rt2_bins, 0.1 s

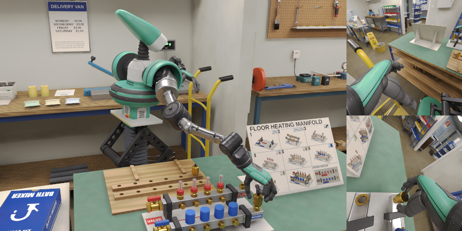R 13 -877 111, 0 -1 -100, 70 -71 1, 41, tips 15 19 124, 24 75 125, 7 75 125, -10 40 66, -21 39 59. L 336 22 263, -39 -38 -84, -66 75 -3, 96, tips 15 12 123, 21 -106 124, 4 -106 125, -13 -107 122, -28 -104 102. Base. Camera -765 -1533 724, 51 80 -31, 84 -54 1

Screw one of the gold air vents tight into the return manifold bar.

0 128 128 128 128 128 126 168 128 129 128 128 127 128 128 127 128 128 128 128 128 128 128 128 128 128 128 128 128 0 128 128 128 128 128 128 128 128 128 128 128 128 128 128 128 128 128 128
